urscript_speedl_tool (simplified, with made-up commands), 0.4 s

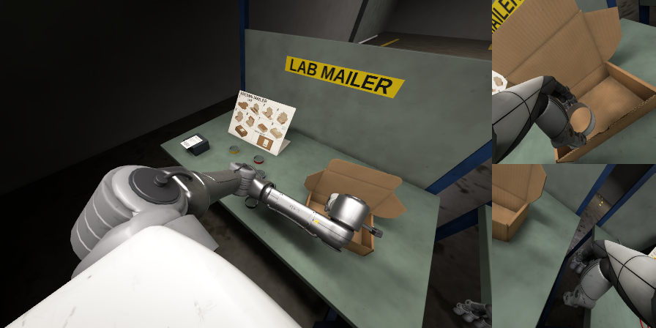R 550 588 -5, 0 100 0, 75 0 67, 50, tips 13 18 134, 25 84 136, 7 84 135, -11 84 131. L 334 599 297, -1 100 0, -50 -1 -87, 53, tips 12 -8 134, 25 -78 136, 6 -76 135, -11 -70 131. Base. Camera 1565, 0 72 70, 100 0 0

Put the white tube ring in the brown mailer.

right: speedl(in_tool([0.000, 0.000, 0.000, 0.00, 0.00, 0.00]), a=5)
right: rq_move(131)
right: set_thumb([0.000, 0.000, 0.000])
right: set_index([0.000, 0.000, 0.000])
right: set_middle([0.000, 0.000, 0.000])
right: set_ring([0.000, 0.000, 0.000])
left: speedl(in_tool([0.186, -0.063, 0.009, -0.01, 0.00, -0.09]), a=5)
left: rq_move(161)
left: set_thumb([0.000, 0.000, 0.000])
left: set_index([0.000, 0.000, 0.000])
left: set_middle([0.000, -0.002, 0.001])
left: set_ring([0.000, 0.000, 0.000])
set_base([0.000, 0.000, 0.000])
